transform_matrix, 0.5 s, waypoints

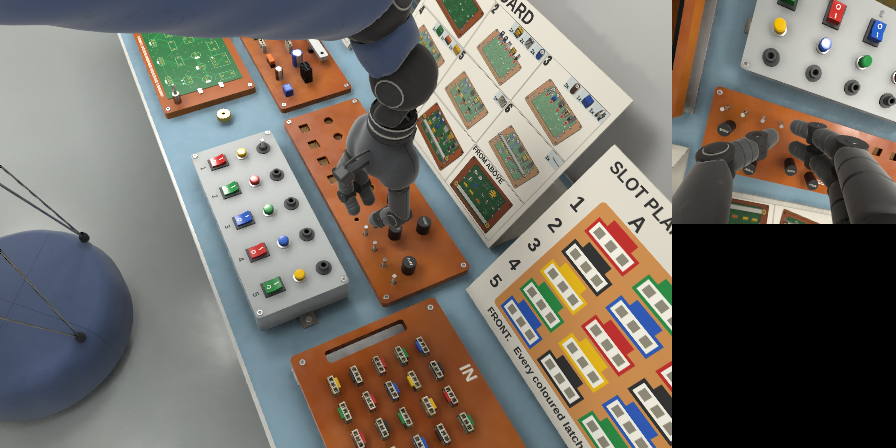R 699 -657 83, -6 7 -100, -14 99 8, 13, tips 0 -18 177, 15 17 179, -15 17 178. Base. Camera 393 -1055 779, 29 48 -83, 85 -52 1
matrix: -0.989 -0.136 -0.064 0.699 -0.140 0.988 0.067 -0.657 0.054 0.075 -0.996 0.083; gripper: 0.013; thumb: 0.000 -0.018 0.177; index: 0.015 0.017 0.179; middle: -0.015 0.017 0.178
base: 0.000 0.000 0.000

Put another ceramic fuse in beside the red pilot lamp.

matrix: -0.988 -0.142 -0.060 0.703 -0.146 0.988 0.058 -0.659 0.051 0.066 -0.996 0.042; thumb: 0.000 -0.019 0.177; index: 0.015 0.017 0.178; middle: -0.015 0.016 0.178
